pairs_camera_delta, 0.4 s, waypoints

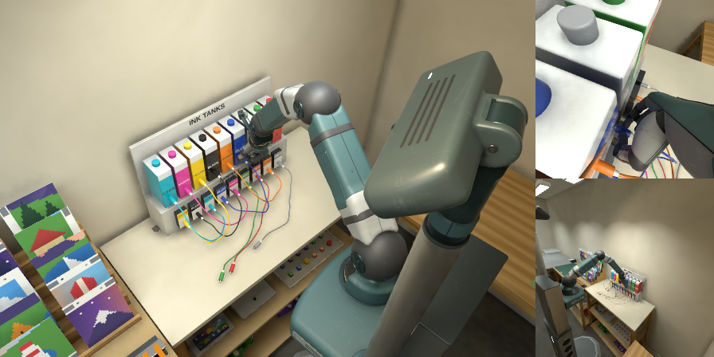R -83 -57 1472, -66 53 53, 64 4 76, 4, tips 16 33 106, 18 58 109, 6 46 63. Base. Camera 1197, 1 -68 -74

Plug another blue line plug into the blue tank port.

position x=+13 y=+14 z=-7 rotation rx=+2.7 ry=-2.0 rz=-2.3 grip=+3 thumb thumb_x=+1 thumb_y=-1 thumb_z=+0 index index_x=-1 index_y=+4 index_z=-1 middle middle_x=+0 middle_y=-2 middle_z=+9 | base forward=+0 left=+0 turn_left=+0.0
